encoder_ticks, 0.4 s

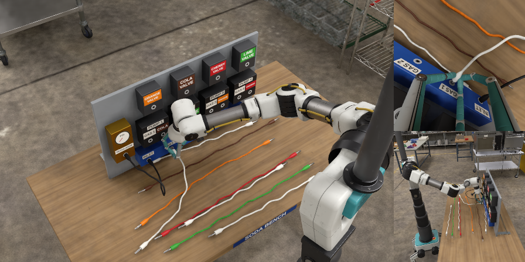R joints 63 22 -85 78 52 -74 -23, 696 -88 70, 26 -4 -97, 12 99 -1, 6, tips 0 -15 197, 3 6 197, -3 5 197. Torso joints 468. Base. Camera -214 737 1492, 47 -50 -73, -73 -68 -1
2764,2298,1085,2931,2641,1207,1782,6,0,-15,197,3,6,197,-3,5,197,468,0,0,2048

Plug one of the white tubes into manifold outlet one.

2752,2320,1070,2980,2584,1221,1835,7,0,-16,197,5,6,197,-4,4,197,469,0,0,2048
